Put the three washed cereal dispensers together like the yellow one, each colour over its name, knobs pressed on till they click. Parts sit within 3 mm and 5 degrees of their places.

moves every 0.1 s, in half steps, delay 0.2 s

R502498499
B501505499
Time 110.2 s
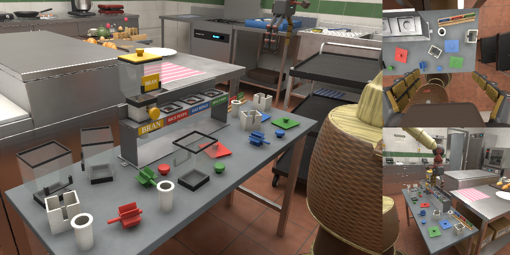C526 R589554554500600501568500573132e629436471

B503517496
R499496496 B506532493
B508546490
B510556488
B511559488
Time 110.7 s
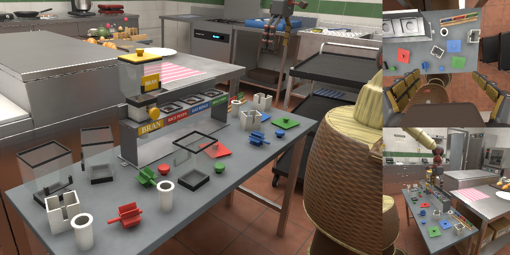C526 R582555548499600500570500572132e621436464

B511555489
B509545490
B506531493
B502515497
hold
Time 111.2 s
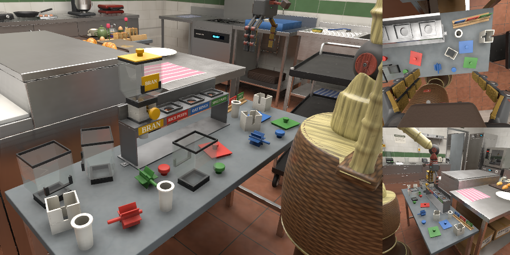C526 R564555535500600501572499569132e602436451

hold
hold
hold
hold
hold
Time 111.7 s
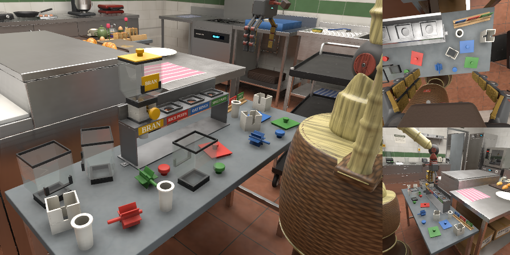C526 R565555535500600501572500569132e601436450

hold
hold
hold
hold
hold
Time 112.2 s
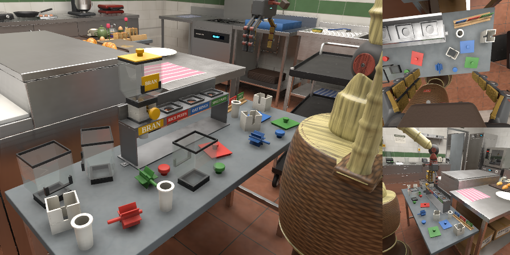C526 R565555535500600501572500569132e601436450

hold
hold
R501494496
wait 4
R498504507500500500460
R498512518500500500460
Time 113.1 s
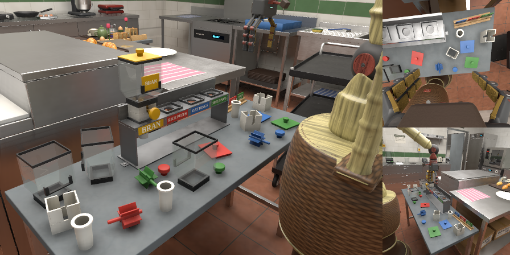C526 R565554535500600501572500569132e601436450

R494526537500498500460
R489538555
R483550569500496500460
R482556579500496500460
R482558582501496501460
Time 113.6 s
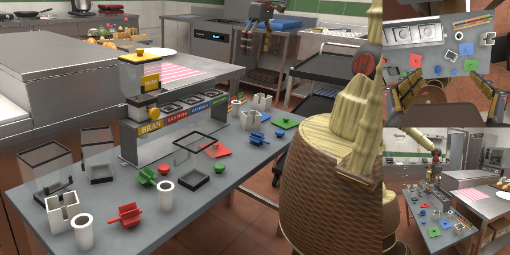C526 R563560544500600500571500570115e596441462

R482558582501498501467
R482558582503498500500
R482558582503496500500
R483552575
R486544563
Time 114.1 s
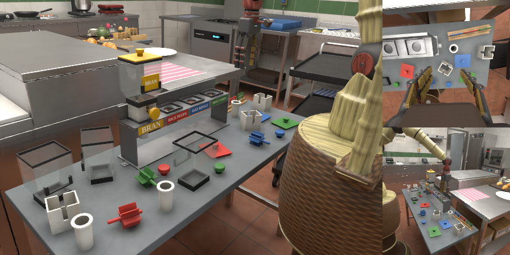C526 R558576565500600499569500572069e589454484

R489530544503498500500
R492516527
R496504510
R499498501
hold
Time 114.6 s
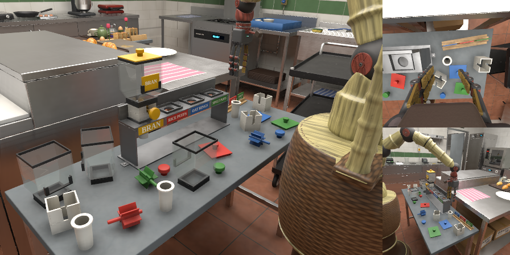C526 R555585578500600499568500573068e586462494

hold
hold
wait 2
R499494496
hold
hold
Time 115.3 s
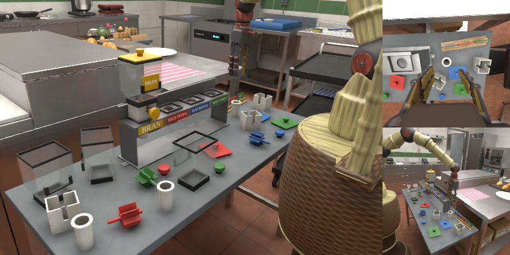C526 R555585578500600500568500573068e586462493

R500498497
hold
R500500497
R500510497e496520507
R500526497e496538507
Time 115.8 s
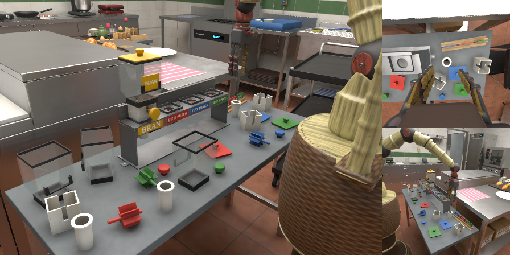C526 R555585578500600500568500573068e586462494

R500542497e497552508
R500552497e496556510
R500546497e496552510
R500542497e497550508
R500534497e497548506
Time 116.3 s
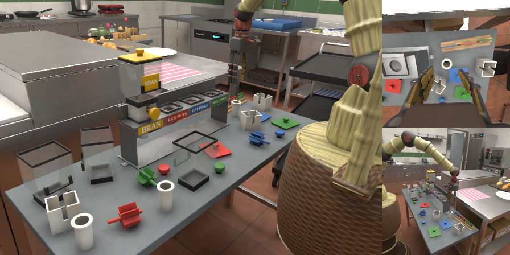C526 R555597578500600500568500573068e586472494

R500538497e496550507
R500536497e496548507
R500536497e496546507
R500534497e497546506
R500536497e497548506
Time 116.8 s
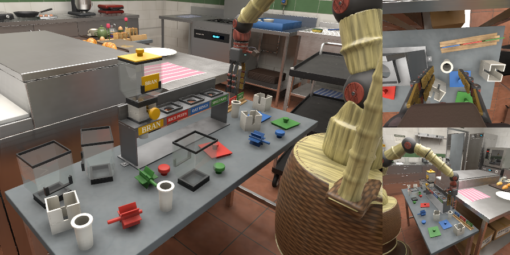C526 R555607578500600500568500573068e586483494

R500532497e497548506
R500524497e497542503
hold
hold
hold
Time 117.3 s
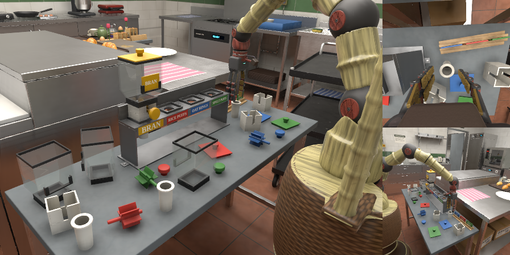C526 R555615578500600500568500573068e586491494

hold
hold
hold
hold
hold
hold
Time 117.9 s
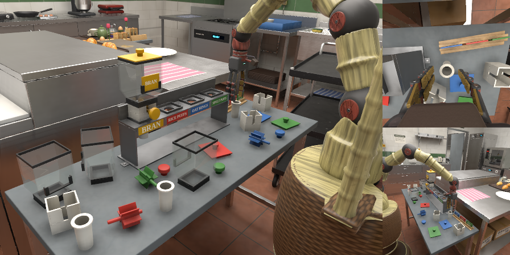C526 R555614578500600500568500573068e586491494

R501500499
R501506499
R503514497
R503518497
R503522497
R501522499
R500518497
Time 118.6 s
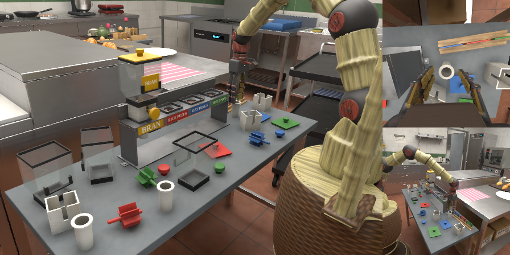C526 R555618578500600500568500573068e586493495

R500510497
hold
hold
R500496497500500503475
hold
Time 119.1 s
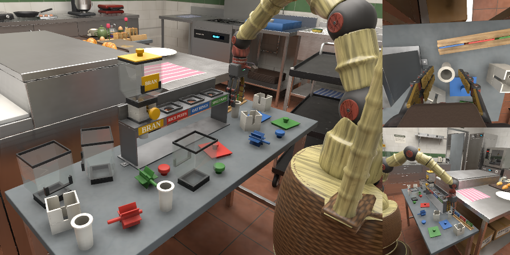C526 R555621578500600500568500573068e585494496

R501496499500500500500
hold
R500496497
hold
hold
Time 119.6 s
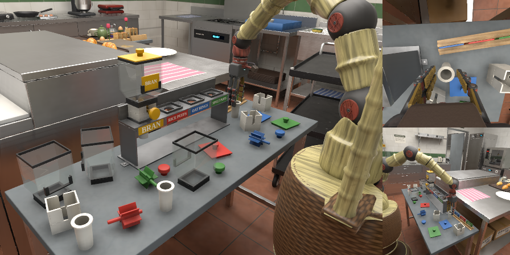C526 R555621578500600500568500573051e586494496

hold
hold
R500496497500500500497
R500496497500500500497
R500496497500500500497
R500496497500500500497
R500496497500500500497
R500496497500500500497
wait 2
R499488499
R497478497
R493456493
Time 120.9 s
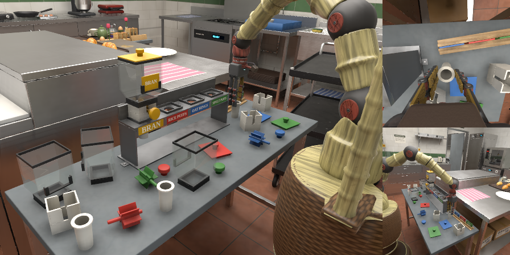C526 R555621578500600499568501573046e586494496

R489436486
R479412478
R472398474
R467390471
R467388471500500500500
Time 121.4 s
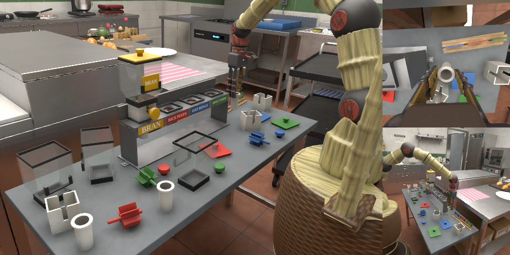C526 R551605575500600500568500573046e586486489

R465388470
R464390468
R457404461
R448422455
R437454444
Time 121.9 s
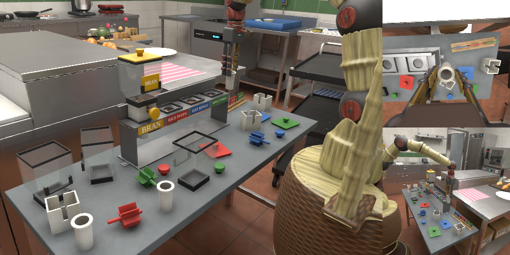C526 R542578567500600501568500573046e586477477

R430478439
R433504439
R441518448
R460522464
R478518477
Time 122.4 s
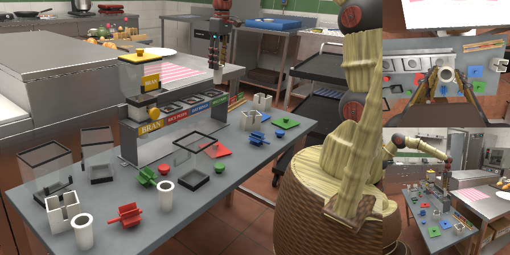C526 R526574553500600500568500573046e581474470

R493510490
hold
hold
R503496500
hold
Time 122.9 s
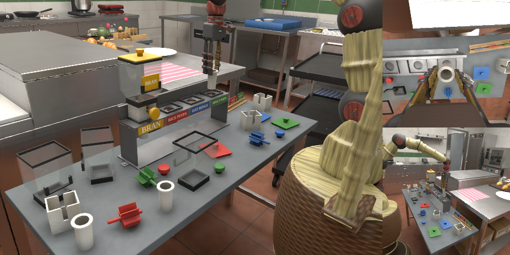C526 R523577551500600500568500573046e580475469

hold
hold
R503496500
hold
R504498499
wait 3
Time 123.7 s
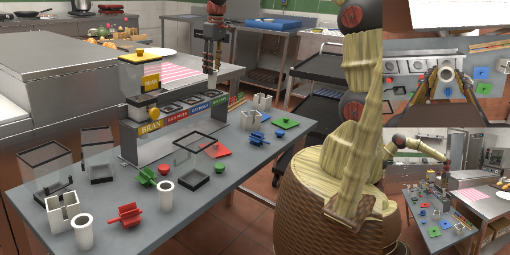C526 R523577551500600500568500573046e580475469

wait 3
R501500499501500501500
R503504497503500503500
R507510496507500507500
R509514494508500509500
R509516494510500510500
R507518496508500509500
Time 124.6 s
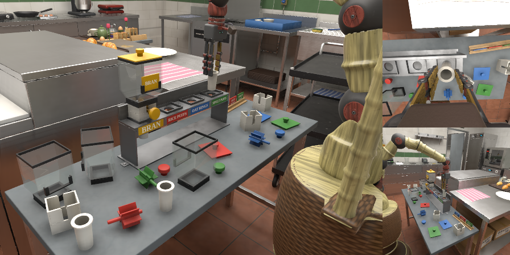C526 R524580550496600503568500573046e582473467

R506514497506500506500
R506510497
hold
R503500497499500499500
R501498499496500496500
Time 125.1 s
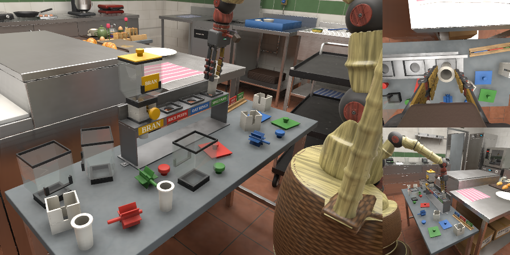C526 R525584550492599508568500573046e584473465

R499500501493500493500
R496502504492500491500
R494502506493500493500
R496502504494500494500
R497502503496500496500
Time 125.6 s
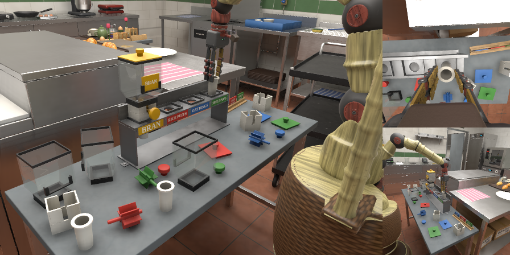C526 R524585550497600503568500573046e581475469

R499502501496500496500
hold
hold
R501498499
hold
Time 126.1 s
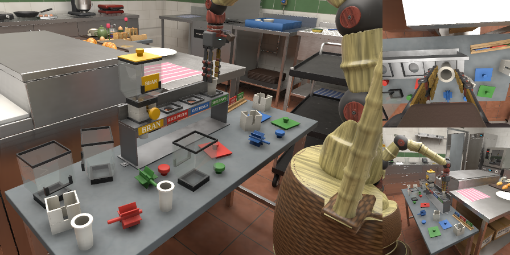C526 R523586551500600499568500573046e578477472

R501498499
hold
R501500499
R501506499
R501516499
R503528497
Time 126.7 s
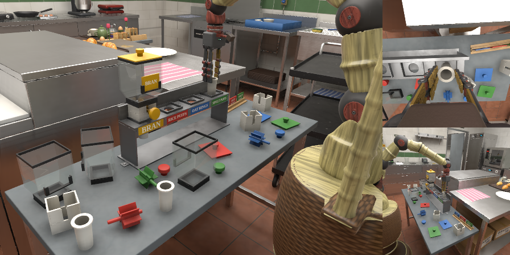C526 R523586551500600499568500573046e578477472

R503538497
R503542497
R501538499
R501530499
R501520499
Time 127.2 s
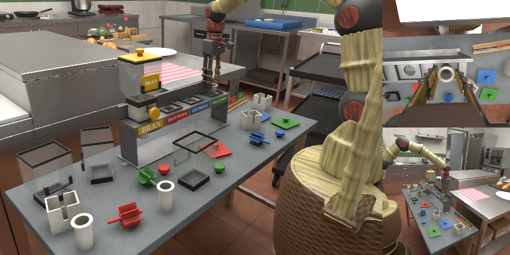C526 R523595551500600499568500573046e577480474

R501510499
R501504499
hold
hold
hold
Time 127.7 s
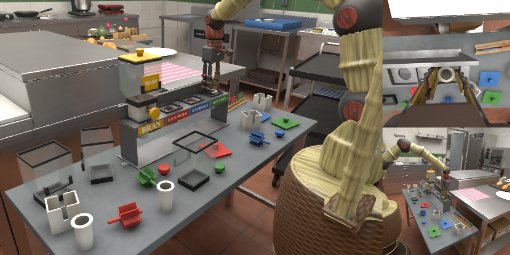C526 R523600551500600499568500573046e576481475

R503496500500500500505
hold
hold
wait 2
R501496499
hold
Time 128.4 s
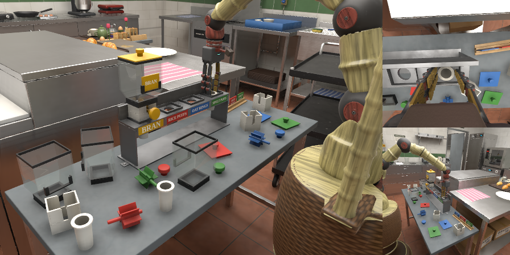C526 R523600551500600499568500573051e576481476

hold
R501490499
R501482499
R499466493
R497456483500500500517
R491454462
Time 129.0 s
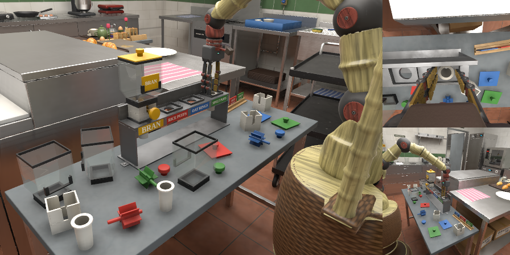C526 R523597551500600499568500573051e576480474

R487460440
R480476416
R475488399
R472496391500500500500
R472496391
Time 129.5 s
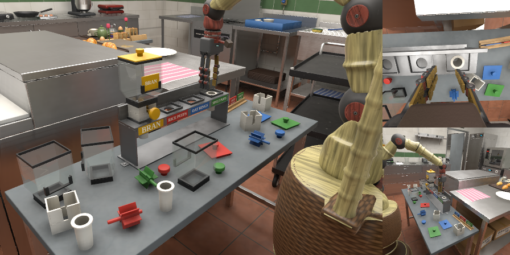C526 R519590535500600500568500573058e579474463

R472496391
R472498391
R472496391
R472496391
R472496391
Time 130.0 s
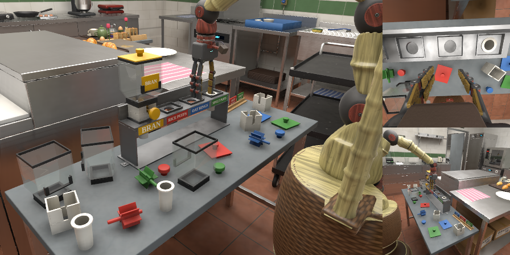C526 R511590507500600501568499573068e581469449

R472498391
R472498391
R473496392
R473496392500500500500
R472496391
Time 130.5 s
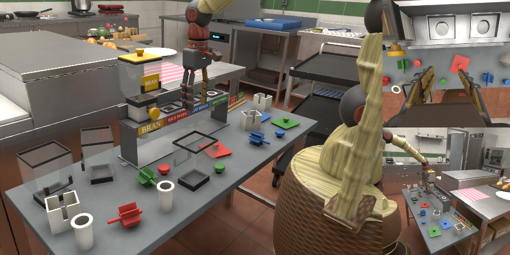C526 R503590479500600501568499573068e583466438

R469498391
R471498392
R472498393
R472496391
R472496391
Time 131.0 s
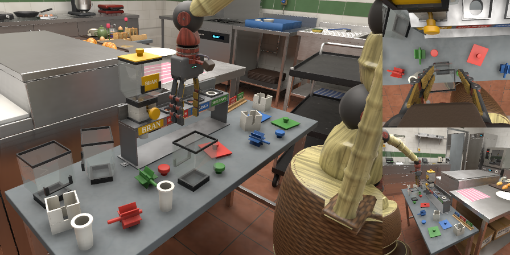C526 R496590452501600501568499573068e582466430

R472498391
R471498392
R472500393
R475512408
R481532423
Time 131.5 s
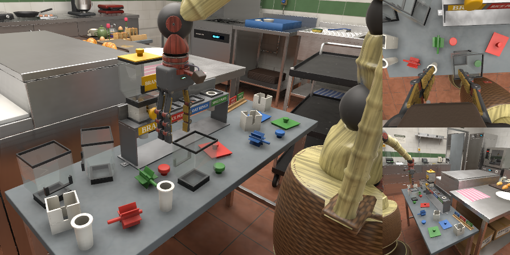C526 R488590425500600501568499573068e578467423

R487556449
R492576469
R499586487
R503580497
R504560501
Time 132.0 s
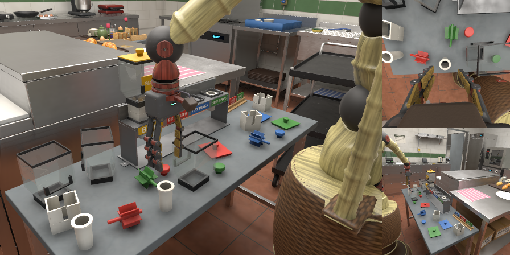C526 R485605412501600501568499573068e567472419

R504538501
R501516501
hold
hold
hold
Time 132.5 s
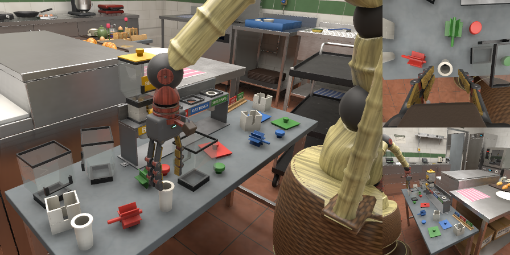C526 R485615412500600500568500573068e562475418

R501496499
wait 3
R501500501
R499504501
R499512501
R497518500
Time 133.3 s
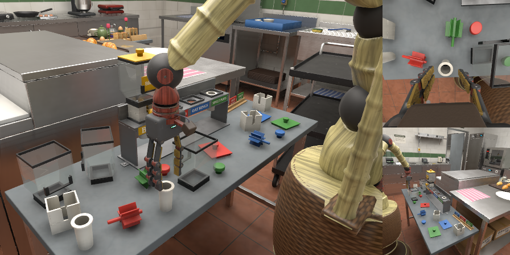C526 R485615412500600500568500573068e562476418

R499524501
R499522501
R501516501
R503508500
R503502500
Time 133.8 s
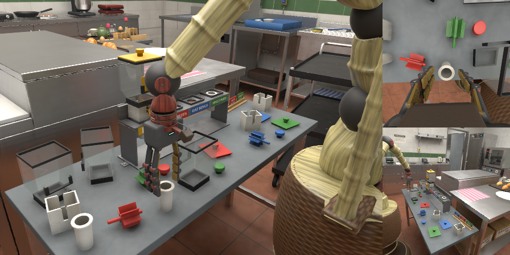C526 R483621413500600500568500573068e558479418

hold
hold
R503496500501500501475
hold
hold
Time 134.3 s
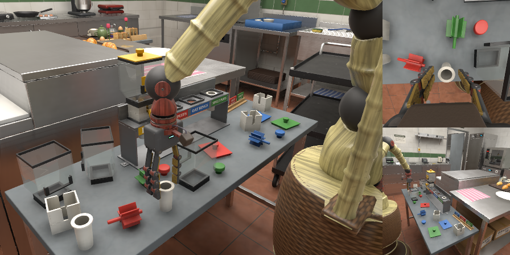C526 R483622413500600500568500573068e557479418

hold
hold
hold
hold
hold
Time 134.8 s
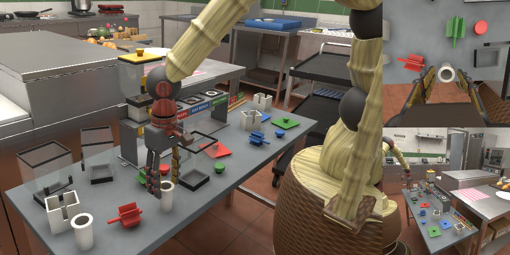C526 R483622413500600501568500573054e558479418

hold
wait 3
R503488500
R503478503
R504456510
R505436520
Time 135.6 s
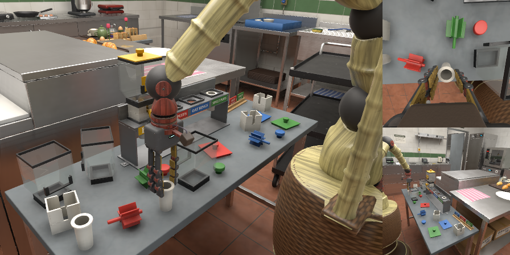C526 R483620413500600501568500573046e559478418

R505412531
R505398540
R506390547
R506388550
R506386552
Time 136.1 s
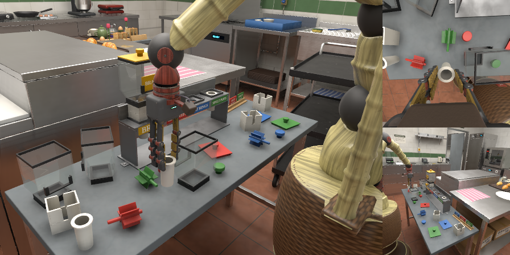C526 R484599421499600500568500573046e571470422

R505386551
R508392554
R510400560
R514418570
R518440582
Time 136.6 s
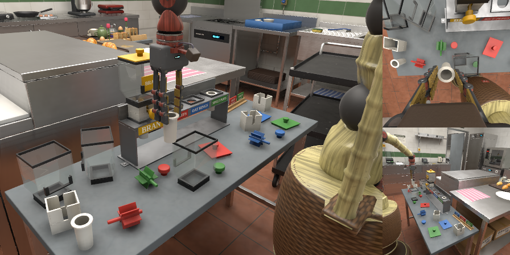C526 R486573434499600500568500573046e583464425

R525466598
R528484609
R531494615500500500500
R532496617
R532498617
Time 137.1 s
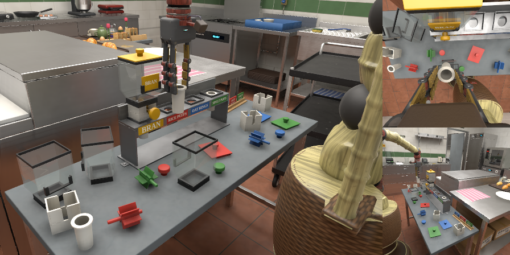C526 R492565459499600500568501573046e587463430

R528500615
R514508609
R495516602
R469530591
R449538583
